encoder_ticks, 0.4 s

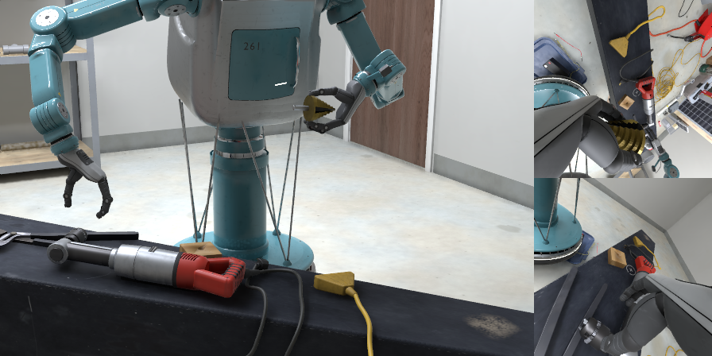R joints -39 65 21 91 -76 45 98, 282 -524 565, -12 -16 -98, 62 76 -20, 68, tips 15 5 124, 21 88 126, 4 88 125. L joints 32 23 -28 115 79 -80 126, 427 -4 777, -13 -99 9, 1 9 100, 53, tips 15 -13 124, 21 -82 125, 5 -81 126. Torso joints 143. Camera 1961 -900 1101, -86 43 -27, 45 89 0
1603,2783,2285,3084,1183,2554,3164,68,15,5,124,21,88,126,4,88,125,2408,2314,1735,3352,2945,1134,3486,53,15,-13,124,21,-82,125,5,-81,126,143

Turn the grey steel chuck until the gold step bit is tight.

1713,2831,2138,3035,1121,2533,3216,68,15,6,124,21,88,126,4,89,125,2408,2315,1734,3358,2944,1133,3491,37,21,-63,105,20,-46,115,5,-61,120,142
